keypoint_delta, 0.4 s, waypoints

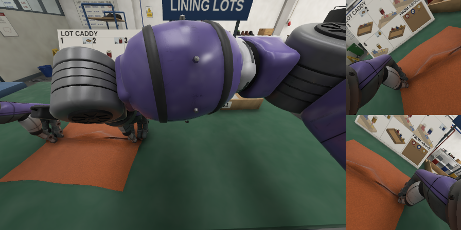R -112 254 234, 0 100 0, 0 0 100, 0, tips 15 36 125, 22 50 125, 3 50 126, -13 47 121. L -344 252 233, 0 100 0, -1 0 -100, 0, tips 15 -37 126, 21 -53 126, 3 -52 126, -13 -47 122. Base. Camera 270, 0 60 80, 100 0 0

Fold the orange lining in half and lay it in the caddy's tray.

R498498500500500500500500500t502521492i498488495m501494497r500500500 L502498499500500507500500497t503477492i499515494m501506497r500500500 B500500500
